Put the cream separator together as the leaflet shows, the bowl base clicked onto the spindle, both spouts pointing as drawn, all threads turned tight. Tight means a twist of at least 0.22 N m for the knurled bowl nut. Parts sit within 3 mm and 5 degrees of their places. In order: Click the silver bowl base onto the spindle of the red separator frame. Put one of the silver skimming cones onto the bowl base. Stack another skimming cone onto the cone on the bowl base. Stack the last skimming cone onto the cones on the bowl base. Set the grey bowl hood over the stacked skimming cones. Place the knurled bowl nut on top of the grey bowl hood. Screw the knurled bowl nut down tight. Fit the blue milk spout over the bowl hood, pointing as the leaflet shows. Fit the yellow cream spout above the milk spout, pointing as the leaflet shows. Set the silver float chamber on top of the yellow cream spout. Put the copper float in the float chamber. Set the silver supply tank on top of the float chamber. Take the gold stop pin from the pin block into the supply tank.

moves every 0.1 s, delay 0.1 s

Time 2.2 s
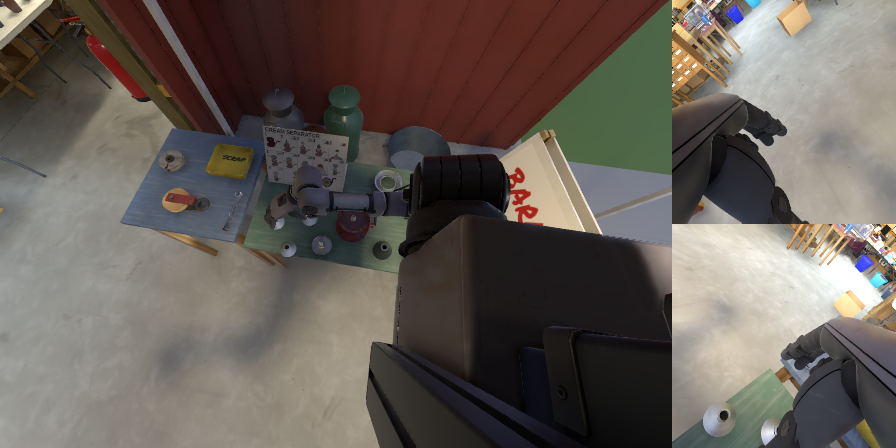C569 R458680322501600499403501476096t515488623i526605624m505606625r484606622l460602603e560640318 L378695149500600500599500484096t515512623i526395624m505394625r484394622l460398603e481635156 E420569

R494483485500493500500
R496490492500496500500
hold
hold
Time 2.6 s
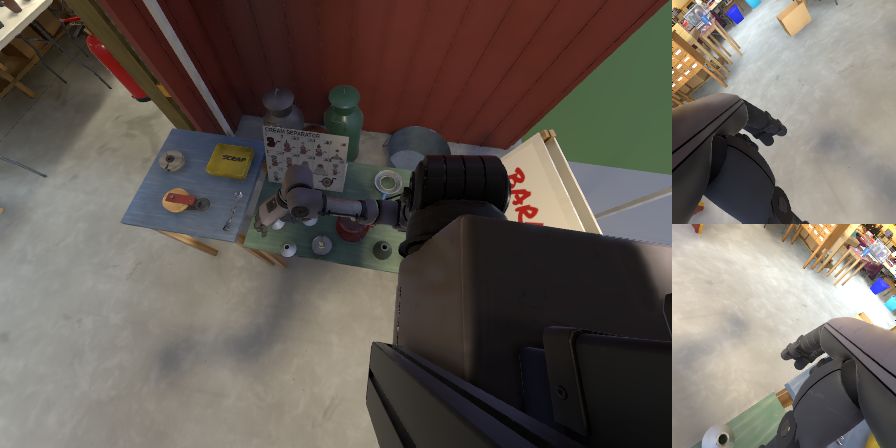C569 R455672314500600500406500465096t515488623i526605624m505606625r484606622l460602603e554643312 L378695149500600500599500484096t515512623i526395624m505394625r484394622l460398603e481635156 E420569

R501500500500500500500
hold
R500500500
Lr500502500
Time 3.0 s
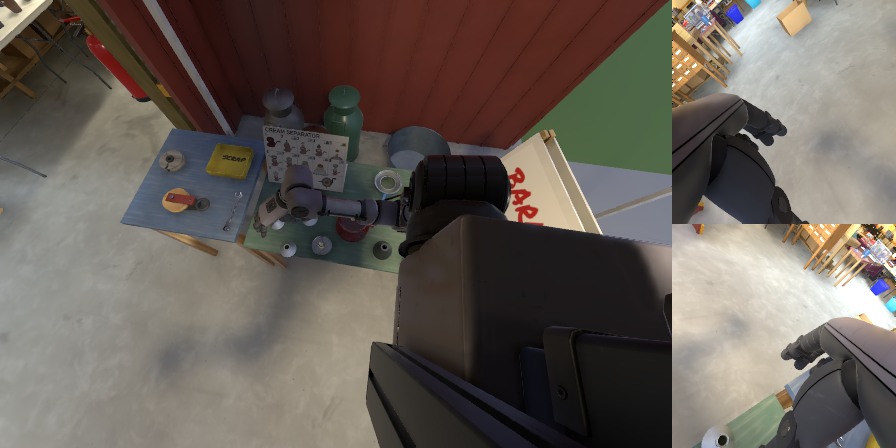C569 R455672314500600500406500465096t515488623i526605624m505606625r484606622l460602603e554643312 L378695149500600500599500483096t515512623i526395624m505394625r484394622l460398603e481635156 E420569

Lr502525500l502510504
Lr505555484l508539504
Lr505560458l513561483
Lr502540446l510552455
Lr500512463l505526456
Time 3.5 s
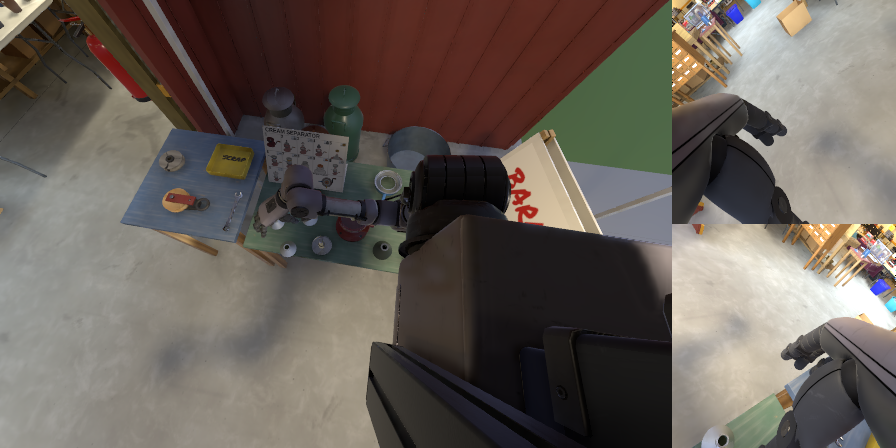C569 R455672314500600500406500465096t515488623i526605624m505606625r484606622l460602603e554643312 L378695149500600500599500484096t515512623i526395624m505394625r488446606l468436607e481635156 E420569

Lr500502483
Lr500500495l500500493
Ll500500496
B500500496
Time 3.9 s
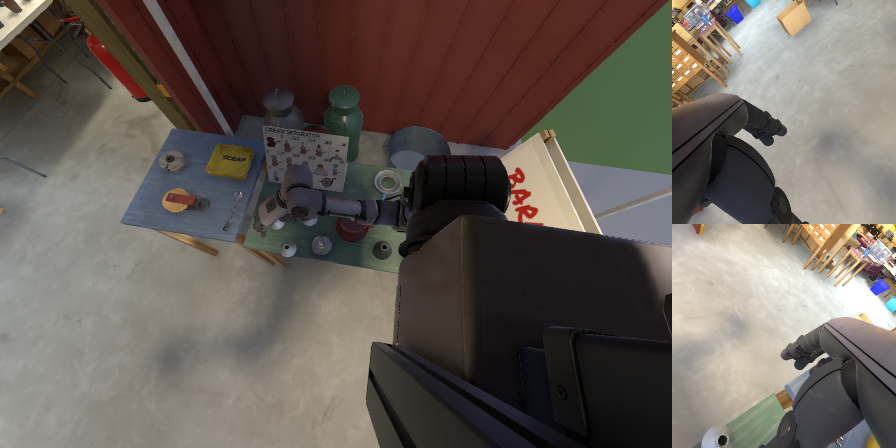C569 R455672314500600500406500465096t515488623i526605624m505606625r484606622l460602603e554643312 L378695149500600500599500484096t515512623i526395624m505394625r489460568l473463563e481635156 E420569

B500499490
B500498482
B500498475
B501497467
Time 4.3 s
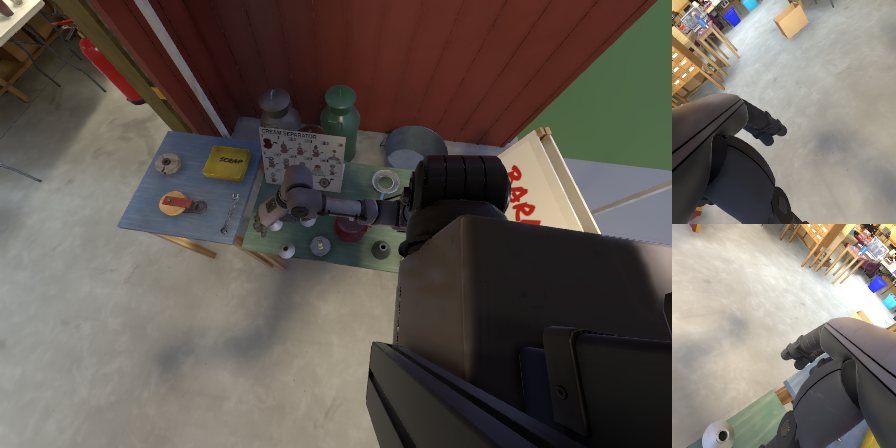C569 R455672314500600500406500465096t515488623i526605624m505606625r484606622l460602603e554643312 L378695148500600500599500483096t515512623i526395624m505394625r489460566l473463560e481635156 E420569

B501496461
B501496455
B500496449
B500495442
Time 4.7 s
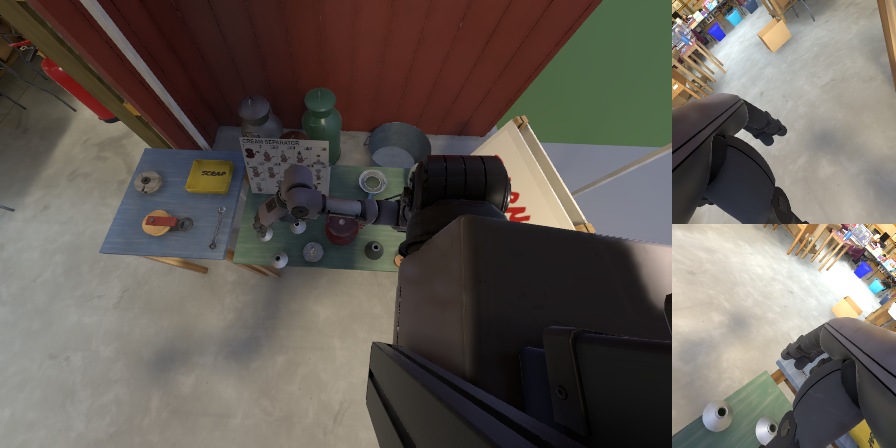C569 R455671314500600500406500465096t515488623i526605624m505606625r484606622l460602603e554643312 L378695149500600500599500483096t515512623i526395624m505394625r489460566l473463560e481635156 E420569

B501494437
B501494433
B501494427
B500493424
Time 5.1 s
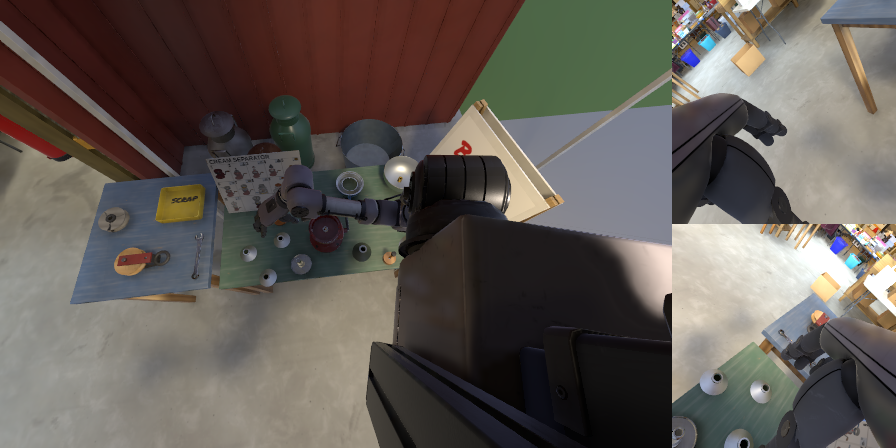C569 R455671314500600500406500465096t515488623i526605624m505606625r484606622l460602603e554643313 L378695149500600500599500483096t515512623i526395624m505394625r489460566l473463560e481635156 E420569

B501492419
B501492416
B501492413
B500493413
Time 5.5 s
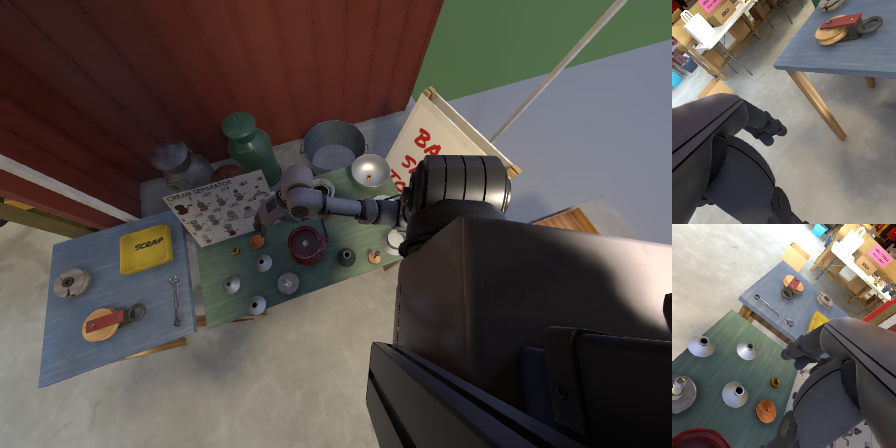C569 R455671314500600500406500465096t515488623i526605624m505606625r484606622l460602603e554643313 L378695149500600500599500483096t515512623i526395624m505394625r489460566l473463560e481635156 E420569

B500492412
B501492412
B501492411
B501492411
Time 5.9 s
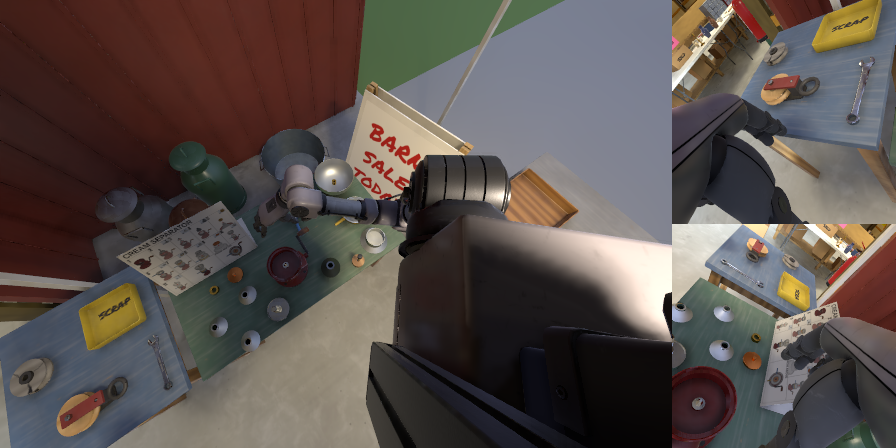C569 R455671314500600500406500465096t515488623i526605624m505606625r484606622l460602603e554643313 L378695148500600500599500483096t515512623i526395624m505394625r489460566l473463560e481635156 E420569

B501492412
B501492414
B501493416
B500493420
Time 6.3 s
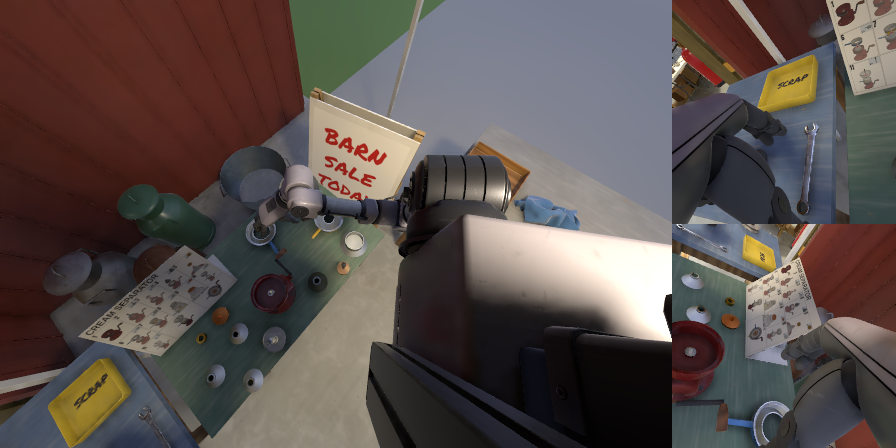C569 R455671314500600500406500465096t515488623i526605624m505606625r484606622l460602603e554643313 L378695149500600500599500483096t515512623i526395624m505394625r489460566l473463560e481635156 E420569

B500493425
B501493428
B501494432
B501495436
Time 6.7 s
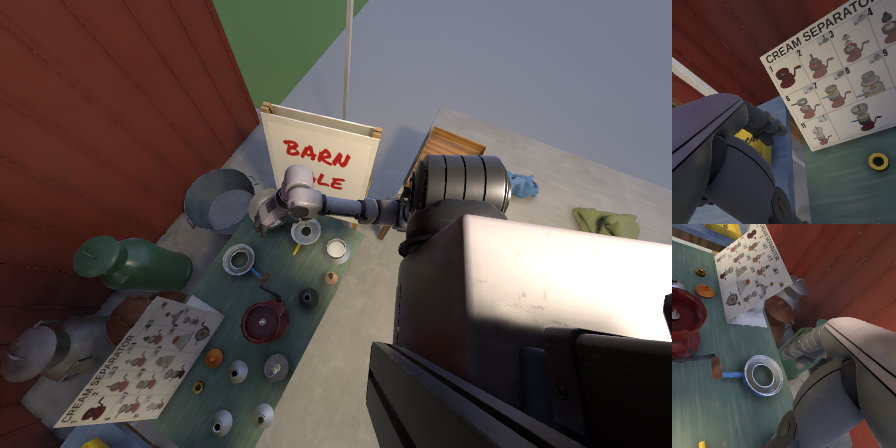C569 R455671314500600500406500465096t515488623i526605624m505606625r484606622l460602603e554643313 L378695149500600500599500483096t515512623i526395624m505394625r489460566l473463560e481635156 E420569

B500495442
B500495449
B501496456
B501497462
